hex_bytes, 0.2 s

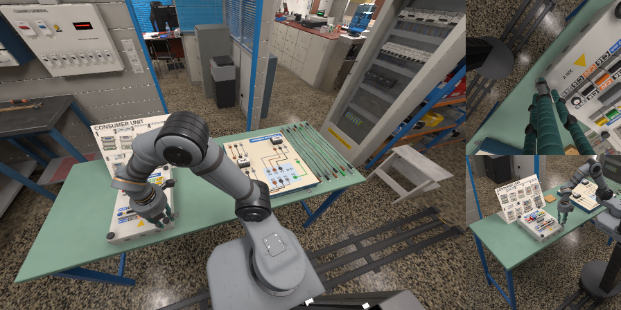R -277 660 247, 0 100 0, -98 0 -18, 35. Base. Camera 737, 0 73 68, 100 0 0

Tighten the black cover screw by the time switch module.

8008008007F87FB32EB96800800800
